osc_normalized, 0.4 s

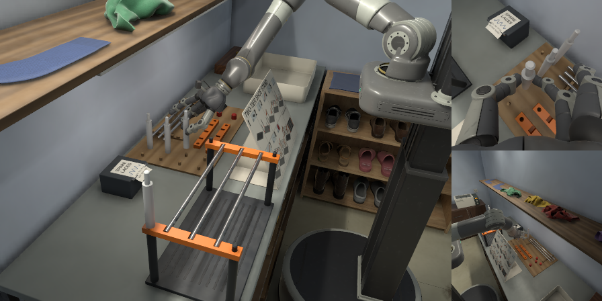R 716 146 136, 52 50 -69, 69 -72 0, 17, tips 0 -21 176, 30 98 175, 0 19 178, -30 103 173. Base. Camera 262 1267 820, 22 -81 -54, -95 -30 5

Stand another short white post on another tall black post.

[-0.124, 0.134, 0.206, 0.000, 0.000, 0.000, 0.97, 0.000, 0.000, 0.000, 0.000, -0.021, 0.012, 0.000, 0.000, 0.000, 0.000, 0.000, 0.000, 0.000, 0.000, 0.000]
